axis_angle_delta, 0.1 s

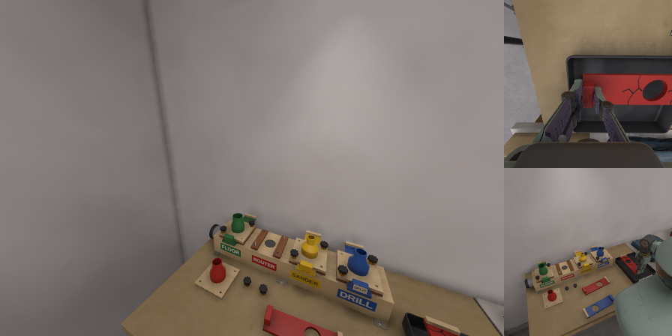R 516 -250 91, 0 0 -100, 100 1 0, 17. Base. Camera 239 42 570, 85 43 -29, 45 -89 0

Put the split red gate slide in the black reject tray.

position: 0.0 0.0 -0.4; rotation: -0.08 -0.95 -0.30 0.1; gripper: 1.1
base: 0.0 0.0 0.0
